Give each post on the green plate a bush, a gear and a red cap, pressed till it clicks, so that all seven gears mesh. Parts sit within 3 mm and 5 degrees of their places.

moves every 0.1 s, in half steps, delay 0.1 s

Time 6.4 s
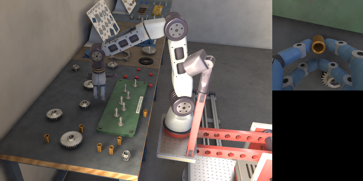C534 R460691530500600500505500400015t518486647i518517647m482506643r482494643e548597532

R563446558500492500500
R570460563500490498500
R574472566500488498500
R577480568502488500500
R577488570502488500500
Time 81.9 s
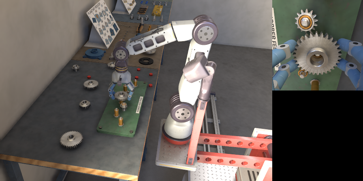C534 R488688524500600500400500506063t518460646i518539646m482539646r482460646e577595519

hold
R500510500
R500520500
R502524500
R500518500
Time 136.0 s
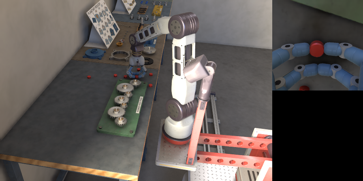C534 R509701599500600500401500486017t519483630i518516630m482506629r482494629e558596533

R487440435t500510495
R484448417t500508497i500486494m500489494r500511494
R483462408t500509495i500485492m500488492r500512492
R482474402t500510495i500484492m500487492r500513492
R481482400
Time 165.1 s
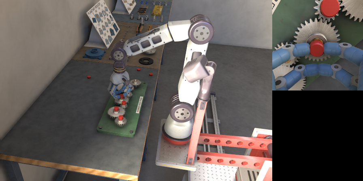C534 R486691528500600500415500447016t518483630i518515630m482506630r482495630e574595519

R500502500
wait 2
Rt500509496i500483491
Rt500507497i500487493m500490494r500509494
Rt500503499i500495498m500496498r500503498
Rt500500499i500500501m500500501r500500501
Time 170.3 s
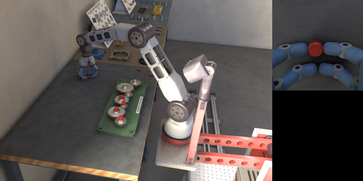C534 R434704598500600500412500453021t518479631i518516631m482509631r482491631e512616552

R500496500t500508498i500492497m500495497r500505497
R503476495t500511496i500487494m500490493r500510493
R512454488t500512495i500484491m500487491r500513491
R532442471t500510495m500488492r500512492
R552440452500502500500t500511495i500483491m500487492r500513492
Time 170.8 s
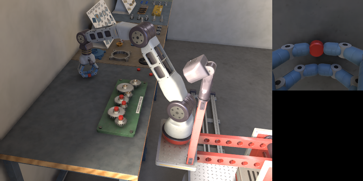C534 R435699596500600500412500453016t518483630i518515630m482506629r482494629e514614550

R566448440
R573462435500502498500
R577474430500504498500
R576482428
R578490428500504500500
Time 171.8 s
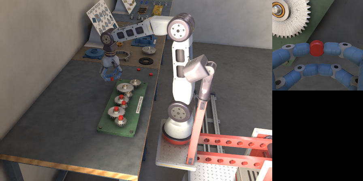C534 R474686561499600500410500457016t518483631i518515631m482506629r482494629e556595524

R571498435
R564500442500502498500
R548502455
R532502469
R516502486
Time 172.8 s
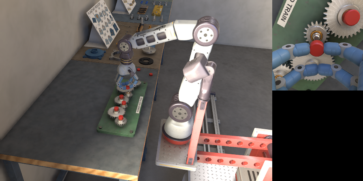C534 R494686542500600500409500459016t518483631i518515631m482506629r482494629e580595516

R506518489
R501514496
R500512500
R500510500
R500508500
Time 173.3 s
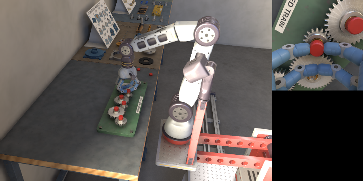C534 R495690540500600500409500459016t518483631i518515631m482506629r482494629e581595516

R500506500
hold
hold
Rt500508496i500487494m500490494r500510494
Rt500503498i500495498m500496498r500504498
Rt500499500i500499500m500500501r500500501
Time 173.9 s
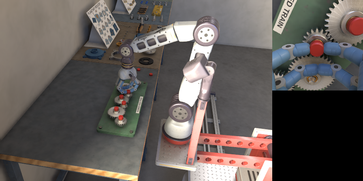C534 R495691540499600500409500459016t518483631i518516631m482506630r482494629e580595516

Ri500501500m500501500r500499500
Rt500499500
R500500500t500499500i500501500m500501499r500499499
Rt500497500i500503500m500503500r500497500
R500496502t500494500i500507500m500509500r500491500
R503478508t500492501i500510500m500515501r500485501
R509460519t500491501i500510500m500516501r500483501
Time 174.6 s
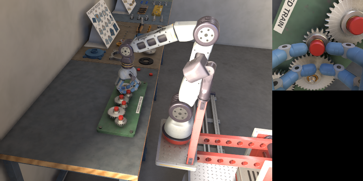C534 R495690541500600500409500459028t518477631i518521631m482512630r482488630e580595516

R523460549t500494499m500513500r500487500
R538474577500500498500t500498499r500492500
R546488592t500501499i500500499m500504500
R550498596
R551502598
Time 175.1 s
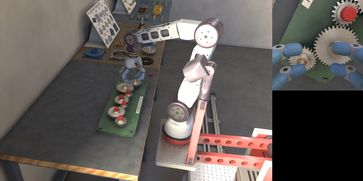C534 R504683558500600499409500459042t518471630i518529631m482528630r482472630e582596511

R551502598
R551500598
R551500600502500500500
R549502600
R549504598
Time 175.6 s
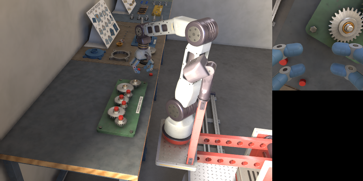C534 R518683585499600499409499459041t518472630i518529630m482528631r482472631e574595512

R551508598
R548518594
R537540573
R526558551
R514558528
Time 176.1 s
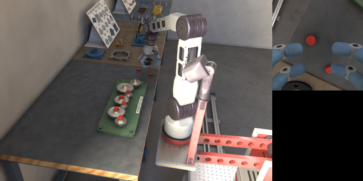C534 R529689607499600499409499459041t518472630i518528630m482528631r482472631e565595525

R506544513
R503524504
hold
hold
hold
R498522500t500505500i500497500m500496500r500503500
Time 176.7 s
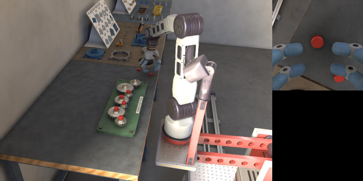C534 R531697610500600500409500459041t518472630i518528630m482528631r482472631e563595531

R498542500t500506500i500495500m500495500r500505500
R498538500m500495500
R498522500i500495500m500495500r500505500
Rt500501500i500495500m500495500r500505500
R500502500t500501500i500495500m500495500r500505500
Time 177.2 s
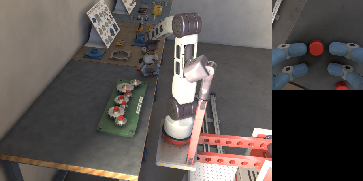C534 R530704610500600500409500459030t518478630i518524630m482523631r482477630e561596534

Rt500502500i500495500m500495500r500505500
Rt500503500i500495500m500495500r500505500
Rt500504500i500495500m500495500r500505500
Rt500504500i500495500m500495500r500505500
Rt500499500i500501500m500495500r500505500
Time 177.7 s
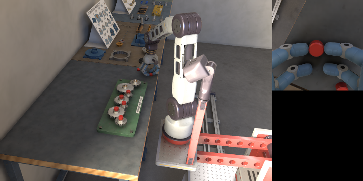C534 R530704610500600500409500459020t518481631i518517630m482515631r482484630e561596534

Ri500501500m500495500r500505500
Rm500495500r500505500
Rm500495500r500505500
Rm500495500r500505500
Rt500503500i500499500m500499500r500501500
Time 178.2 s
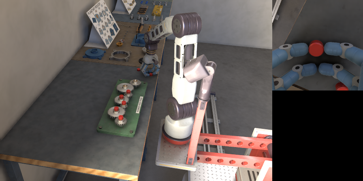C534 R530704610500600500409500459021t518480631i518517631m482508631r482491631e561596534

R500496500t500507498i500493497m500495497r500505497
R497478496t500505500i500497500m500497500r500503500
R490458489t500504499i500496498m500496498r500504498
R476444471t500507497i500490495m500491495r500509495
R461442451t500510494i500485491m500486490r500514490
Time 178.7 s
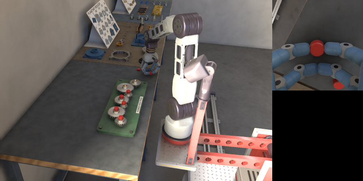C534 R529700609500600500409500459018t518483631i518517631m482506631r482493631e562595531

R448450437i500485491
R441460430t500511495i500484492m500485491r500515491
R438472424
R438482422
R438490422
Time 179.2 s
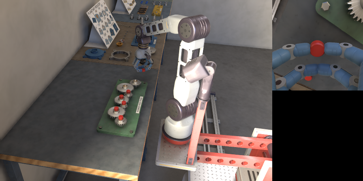C534 R515687592500600501409501459016t519484630i518516630m482505630r482495630e568594519

R436494422
R436498420
R438500422
R443500429
R449500439
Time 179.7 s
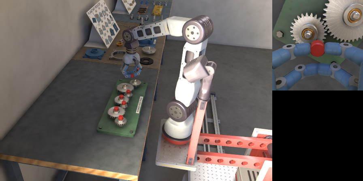C534 R499686571500600501409501459016t519484631i518516631m482505631r482495630e571594517

R461502453
R473502468
R486500484
hold
hold
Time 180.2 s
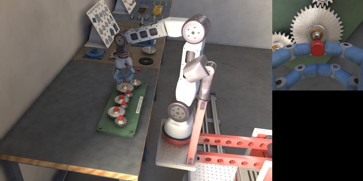C534 R489686559500600501409500459016t519484631i518516631m482505631r482495630e569594518

hold
R507512493
R512520484500500502500
R508518489
R503514495
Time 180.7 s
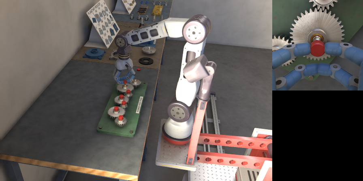C534 R490688558499600500409499459016t519484631i518516631m482505631r482495630e570594518

R500512500
R500510500
R500508500
R500506500
hold
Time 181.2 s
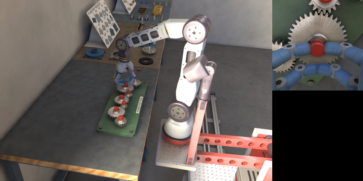C534 R491691557499600500409499459016t519484631i518516631m482505631r482495630e570594518

hold
Rt500508496i500488494m500489493r500511493
Rt500503499i500495499m500496498r500504498
Rt500499500i500500501m500500501r500500501
Ri500501500m500501500r500499500
hold
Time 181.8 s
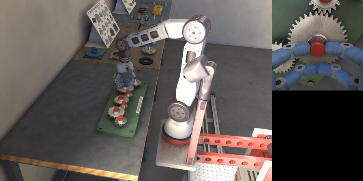C534 R491691557499600500409499459018t519483631i518518631m482506632r482493631e570594518

Rt500499500i500501499m500501499r500499499
R500500500t500497499i500503499m500502499r500498499
R500496500t500493500i500507500m500508500r500492500
R501476504t500491501i500510500m500514500r500486500
R504456512500500498500t500491501i500510500m500517500r500483500
R512456543500502498500t500493501i500508500m500514500r500486500
R521468574t500497500i500504500
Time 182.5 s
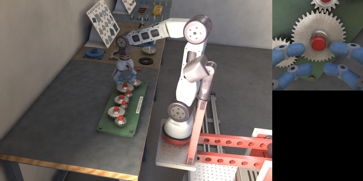C534 R491686559499600500409500459038t519473631i518527631m482519631r482481631e571594517

R528484593500502500500t499500500i500501500
R531496599500502500500t500502499i500499500
R531500603500504498500i500498500
R531500603i500497500
R531502603502502500500
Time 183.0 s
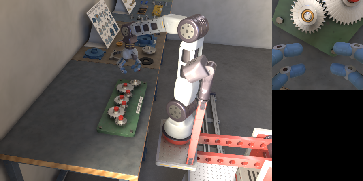C534 R498682583500600499408499462042t518472631i518530631m482527631r482472631e565594521

R531502601502502500500
R531500601502504500500
R531502601
R531510599502502500500
R527522591502502500500
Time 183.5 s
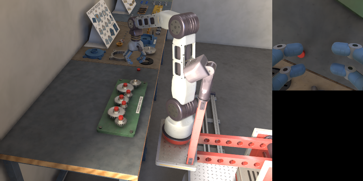C534 R507682610500600499407499464040t519472631i518528631m482527631r482472631e557596535

R519544564502502500500
R511564535502502500500
R504560514
R501544506
R500524500
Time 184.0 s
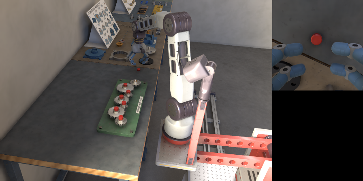C534 R511694625500600500406500465040t519472631i518528631m482527631r482472631e553599547

hold
R500498500500502500500
hold
hold
R500522500t500501500i500498500m500498500r500502500
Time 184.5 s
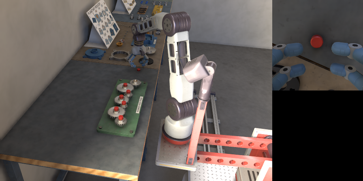C534 R511697625500600500406500466040t519472631i518528631m482527631r482472631e552599548

R500542500t500505500i500495500m500495500r500505500
R500538500m500495500
R500522500i500495500m500495500r500505500
R500510500t500502500i500495500m500495500r500505500
Rt500502500i500495500m500495500r500505500
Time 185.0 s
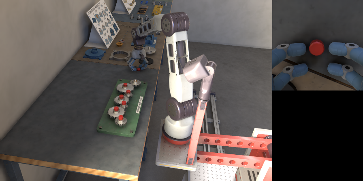C534 R511704626500600500406500466031t519477631i518523631m482523631r482477631e551600551

Rt500503500i500495500m500495500r500505500
Rt500503500i500495500m500495500r500505500
Rt500504500i500495500m500495500r500505500
Rt500504500i500495500m500495500r500505500
Rt500499500i500500499m500495500r500505500
